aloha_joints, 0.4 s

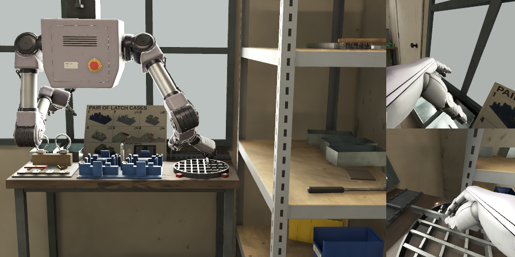R joints -39 28 108 -34 -55 140, 293 -493 67, 57 -3 -82, 0 -100 4, 0, tips 15 40 123, 21 54 125, 5 54 125, -12 43 56, -28 40 50. L joints -19 0 140 157 55 -105, 450 199 256, 75 -25 -61, -46 -86 -22, 96, tips 15 12 123, 26 -105 124, 5 -106 125, -16 -106 122, -40 -102 103. Torso joints 543. Base. Camera -1845 -381 589, 98 -2 -18, -2 -100 1
[-0.336, -0.006, 2.442, 2.741, 0.959, -1.830, 1.00, 0.015, 0.012, 0.123, 0.026, -0.105, 0.124, 0.005, -0.106, 0.125, -0.016, -0.106, 0.122, -0.040, -0.102, 0.103, -0.686, 0.490, 1.889, -0.591, -0.962, 2.446, 0.00, 0.015, 0.040, 0.123, 0.021, 0.054, 0.125, 0.005, 0.054, 0.125, -0.012, 0.043, 0.056, -0.028, 0.040, 0.050, 0.543, 0.000, 0.000, 0.000]

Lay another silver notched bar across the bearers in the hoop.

[-0.337, -0.011, 2.442, 2.737, 0.957, -1.832, 1.00, 0.015, 0.012, 0.123, 0.026, -0.105, 0.124, 0.005, -0.106, 0.125, -0.016, -0.106, 0.122, -0.040, -0.102, 0.103, -0.755, 0.519, 1.847, -0.661, -0.914, 2.562, 0.00, 0.022, 0.078, 0.100, 0.019, 0.031, 0.113, 0.005, 0.032, 0.110, -0.012, 0.043, 0.056, -0.027, 0.040, 0.051, 0.543, 0.000, 0.000, 0.000]
